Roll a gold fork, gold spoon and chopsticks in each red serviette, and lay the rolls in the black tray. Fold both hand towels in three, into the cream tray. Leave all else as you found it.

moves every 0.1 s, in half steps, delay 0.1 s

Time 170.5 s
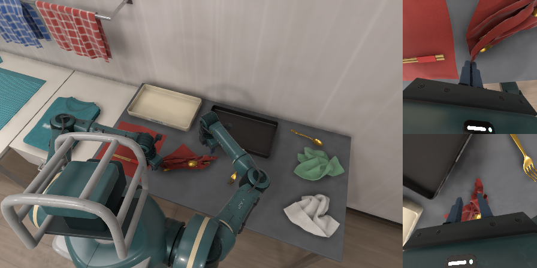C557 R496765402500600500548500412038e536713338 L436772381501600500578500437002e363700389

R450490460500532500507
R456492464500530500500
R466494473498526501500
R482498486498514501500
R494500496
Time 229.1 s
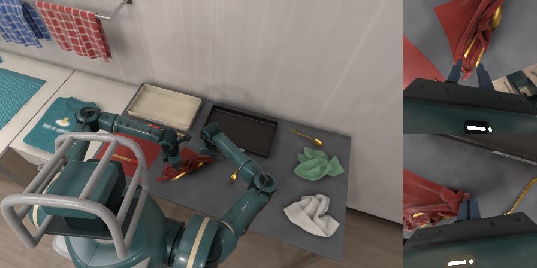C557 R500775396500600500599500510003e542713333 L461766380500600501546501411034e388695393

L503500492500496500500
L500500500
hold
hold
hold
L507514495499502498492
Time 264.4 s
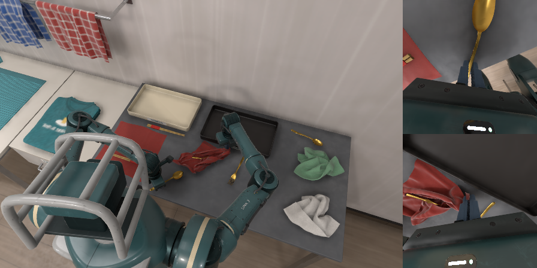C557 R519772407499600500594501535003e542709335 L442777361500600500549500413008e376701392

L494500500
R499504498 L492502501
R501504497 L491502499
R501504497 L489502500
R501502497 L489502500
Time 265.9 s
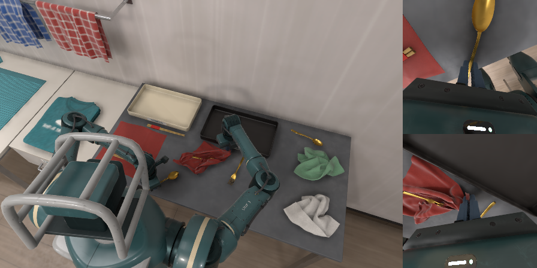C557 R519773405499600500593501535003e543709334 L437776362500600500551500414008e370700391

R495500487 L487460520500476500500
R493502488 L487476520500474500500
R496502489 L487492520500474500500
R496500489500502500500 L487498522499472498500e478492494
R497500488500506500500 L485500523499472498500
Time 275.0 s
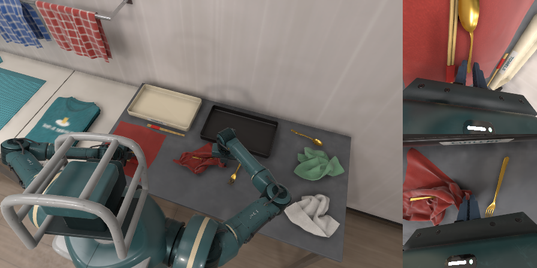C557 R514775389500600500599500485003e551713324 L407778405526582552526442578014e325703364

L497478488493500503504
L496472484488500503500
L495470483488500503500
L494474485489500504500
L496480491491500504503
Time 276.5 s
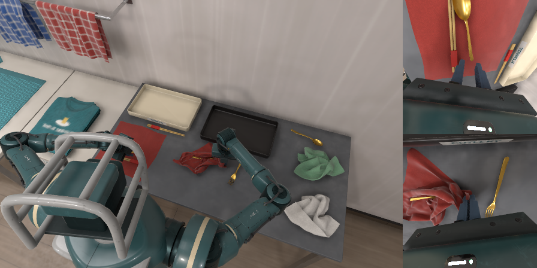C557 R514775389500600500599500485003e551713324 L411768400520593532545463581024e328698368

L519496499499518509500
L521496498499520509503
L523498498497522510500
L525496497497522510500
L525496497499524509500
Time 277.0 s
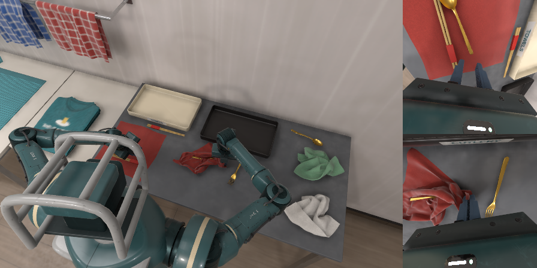C557 R514775389500600500599500485003e551713324 L417767400517595527562469572027e334699374

L527498498499526509500
L527498498500526511500
L529496497500528511500
L531496496499530509503
L531498496499530509500
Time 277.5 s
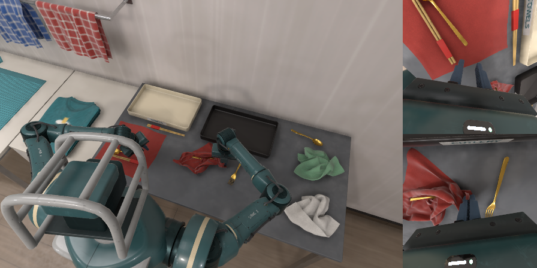C557 R514775389500600500599500485003e551713324 L423766399515596522580475555028e341699379

L531498496500530511500e535492523
L532498498500532511500e537492522
L533498498499534509500e540492521
L533498498501534508500
L535498497501534508500
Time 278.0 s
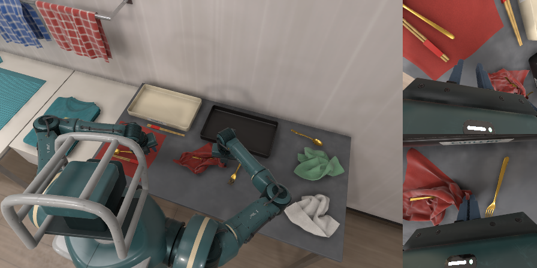C557 R514775389500600500599500485003e551713324 L432766399512598518595483528030e351697385

L535498495499534509500
L535498497499536509500
L535498497501536508503
L533498498500536506500
L533498498498536507500
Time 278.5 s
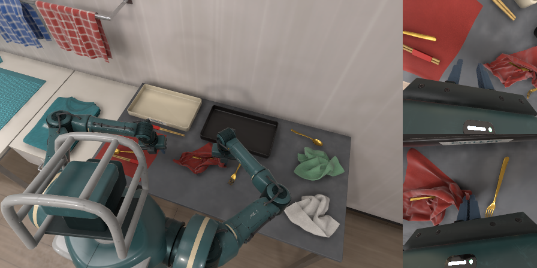C557 R514775389500600500599500485003e551713324 L442765398509599514599491495033e362696389

L535498497498536507500
L537498496500536506500e540488510
L535498497500538506500
L535498497498538507500
L535498497498536507500
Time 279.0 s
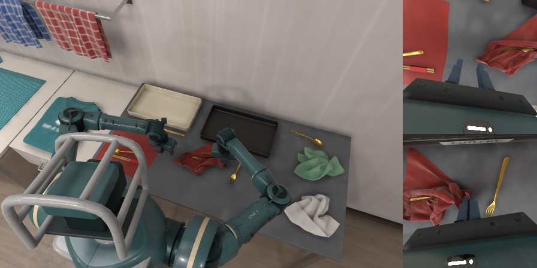C557 R514775389500600500599500485003e551713324 L452765397507599510590498457033e375695392

L533498498500536504500
L533498496500536504500
L533498496500536504503
L533498498500536504500
L532498498500536504500
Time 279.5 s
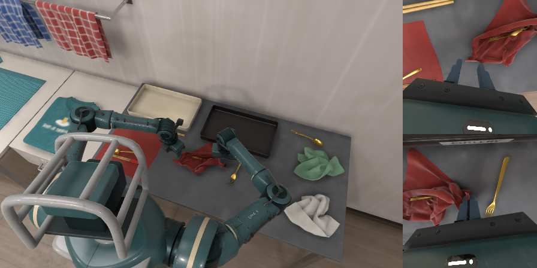C557 R514775389500600500599500485003e551713324 L462764396505600507571501429036e385695393

L531498496500534504500
L529500497498534505500
L529500497498534505500e535496497
L527500498499532503500e529492497
L525498497499532503500
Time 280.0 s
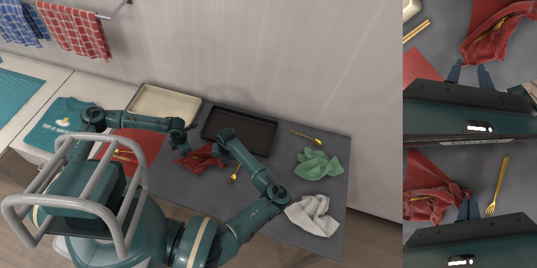C557 R514775389500600500599500485003e551713324 L469764395503600504547503412036e393694393

L525498497499532503500
L525498499499530503500
L523500498499528503503
L521500498498528501500
L519500499498526501500
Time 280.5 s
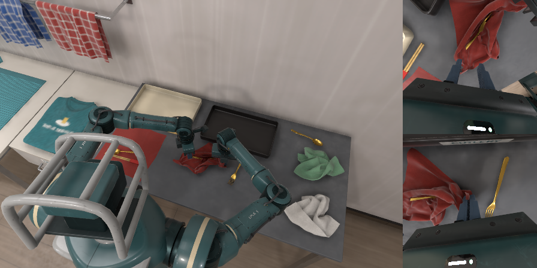C557 R514775389500600500599500485003e551713324 L475764395501600502519502402039e400694391

L518500497499524503500
L516500498499524503500
L514498499498524501500
L513498499498520501500
L508500499500512500500
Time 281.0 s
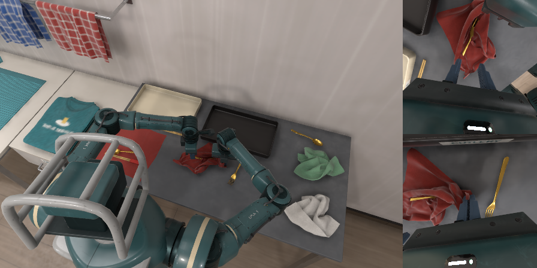C557 R514775389500600500599500485003e551713324 L480763395500600500496500400039e405695390

L502500499500504500500
hold
hold
R506500498 L504510505500510500492
R511500496 L508522510500520500483
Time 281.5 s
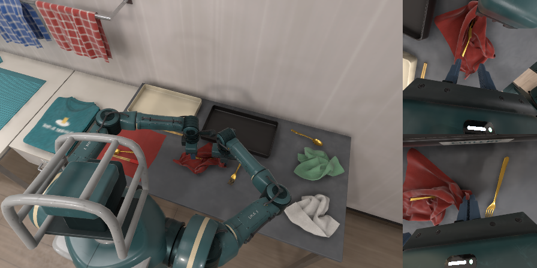C557 R515775389500600500599500485003e551713323 L481764395500600500490500401035e407696390

R513500495 L509532512500524500500
R513500495 L509534512500522500493e517512493
R511500496 L508532510500518500500
R509500496 L507530506502514499500
L503530503
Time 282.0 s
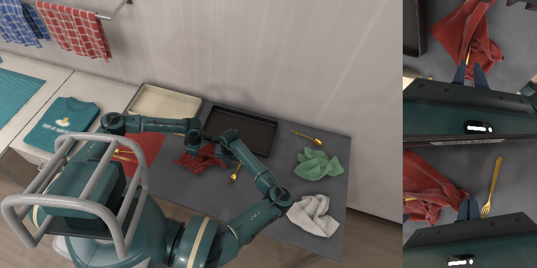C557 R518775388500600500599500485003e552712322 L483772397500600500473500404019e410699388

L501528502
L500526500
L500524500
L500520500
L500516500
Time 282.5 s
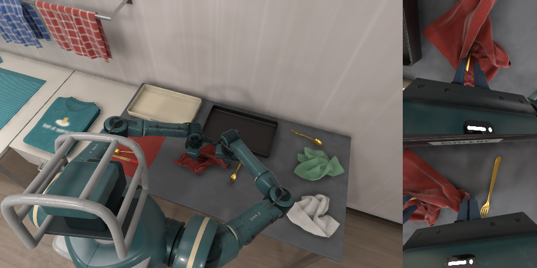C557 R518775388500600500599500485003e553712321 L483779398500600500471500404019e411703387

L500510500
hold
hold
hold
L500500500500500500490
hold
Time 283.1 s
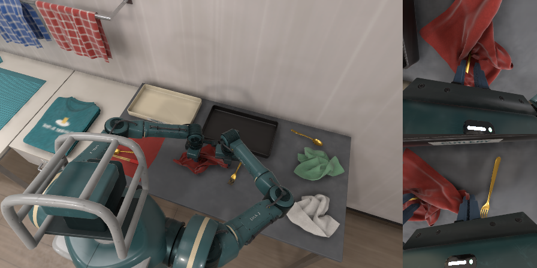C557 R518775388500600500599500485003e553712321 L483781397500600500471500404015e412704387

L501502502
L501502502500500500497
hold
L499502498498500501508
hold
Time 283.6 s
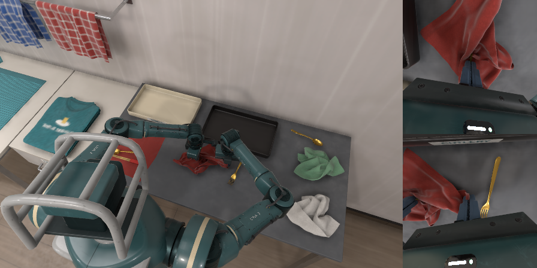C557 R518775388500600500599500485003e553712321 L483781398500600500471500404001e412704387

L500502500500500500500
hold
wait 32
L500502500500500500497
hold
hold
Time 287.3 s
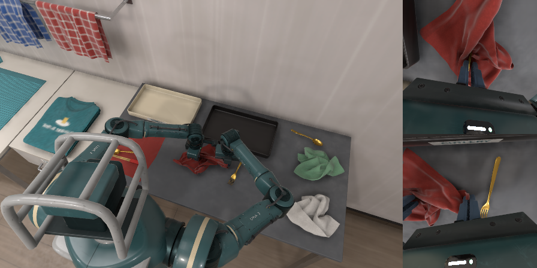C557 R518775388500600500599500485003e553712321 L483781398500600500471500404003e412704387

L499502498500500500509
hold
L500502500
hold
L501502502500500500495
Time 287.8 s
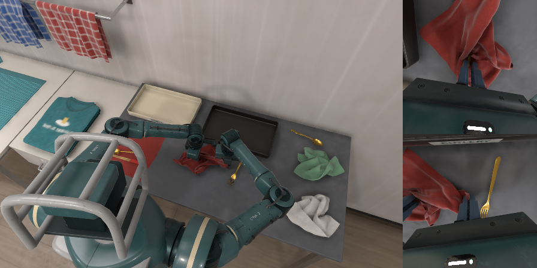C557 R518775388500600500599500485003e553712321 L483781398500600500471500404008e412704387

hold
hold
hold
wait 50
L500492500
L497482499
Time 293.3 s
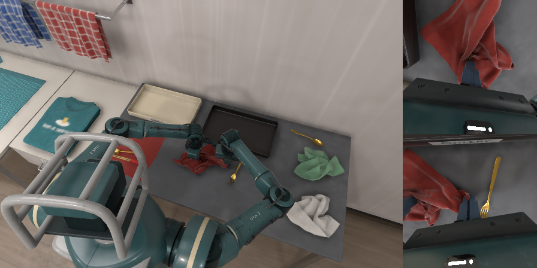C557 R518775388500600500599500485003e553712321 L483781398500600500471500404000e412704387

L496474501
L496474501
L494476502
L494480502
L493484503
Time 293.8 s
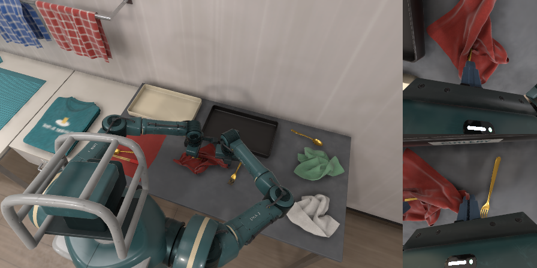C557 R518775388500600500599500485003e553712321 L482775398500600500471500404000e410701388

L488490503e490484506
L483492507e488488507
L481494507
L481496505
L481496505
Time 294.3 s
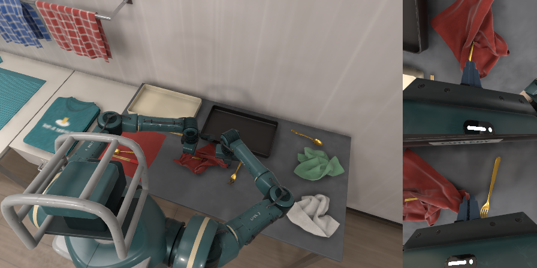C557 R518775388500600500599500485003e553712321 L479772399500600500471500404000e406699389

L483496507
L487496505
L493498503
hold
hold
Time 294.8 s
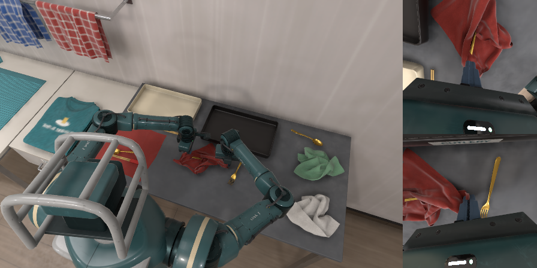C557 R518775388500600500599500485003e553712321 L475771401500600500471500404000e402698391

R500500506 L511508496500500500509
R502500510 L522514491500500500515
R501500513 L528520489
R501500513 L528520489500500500512
R501498513 L528518489
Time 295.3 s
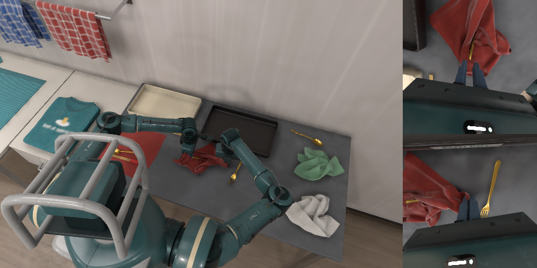C557 R518775390500600500599500485003e552712323 L479774399500600500471500404015e406700389

R502498510 L522514491
R500500506 L513508495
hold
L500500500
hold
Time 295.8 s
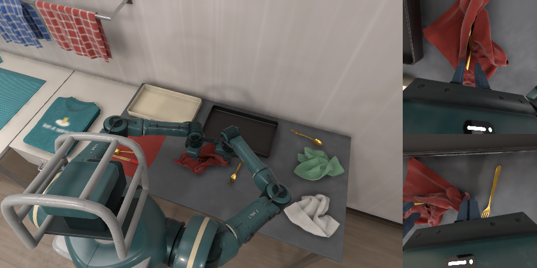C557 R518775392500600500599500485003e551712324 L483777397500600500471500404022e411702387

L500500500500500500496
L496504501500496500500
L494508502500490500494
L493512503500490500500
L495514504500492500500
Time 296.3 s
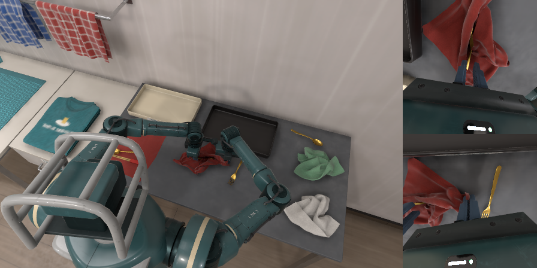C557 R518775392500600500599500485003e551712324 L483778398500600500475500403016e411703387

L497514503
L498514501
L499512498
L500510500
hold
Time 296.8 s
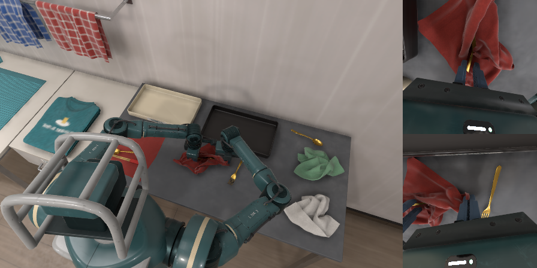C557 R518775392500600500599500485003e551712324 L482781398500600500477500403016e410705387

hold
hold
L500502500500500500494
hold
L500502500500500500495
L499502498498500501497
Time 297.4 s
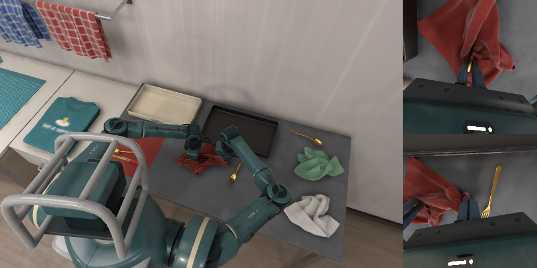C557 R518775392500600500599500485003e551712324 L482782398500600501477501403010e411705387

L499502498498500501497
L500502500
hold
hold
L498494501e499490503
L498484501e495486504
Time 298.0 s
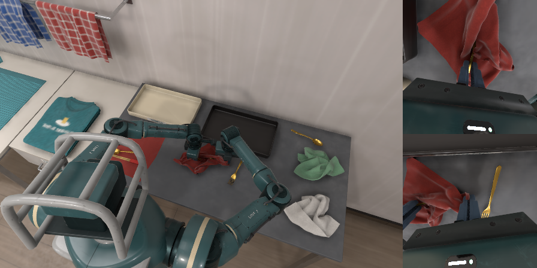C557 R518775392500600500599500485003e551712324 L482781398500600500477500403007e411704387

L496476501e491486506
L496474500e491484506
L498476501
L499482503
L500490500
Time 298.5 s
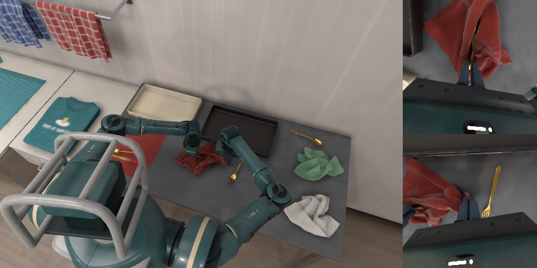C557 R518775392500600500599500485003e551712324 L481776398500600500477500403007e409701388

L500496500
hold
hold
R501500502 L495494498500498500500
R500500504 L490488495
